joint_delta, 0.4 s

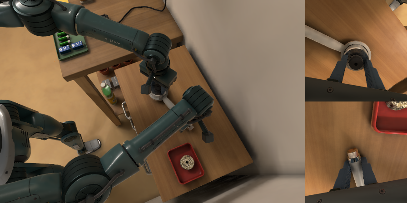R joints 62 8 -45 35 44 -87 -89, 621 -177 15, 0 2 -100, -96 -28 -1, 23. L joints 79 -12 -95 28 -92 79 71, 579 -27 55, -1 0 -100, -51 86 1, 37. Torso joints 505. Base. Camera 472 -304 636, 11 37 -92, 92 -38 -5

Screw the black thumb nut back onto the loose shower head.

R500501501501501499500477 L499494503487499504994500
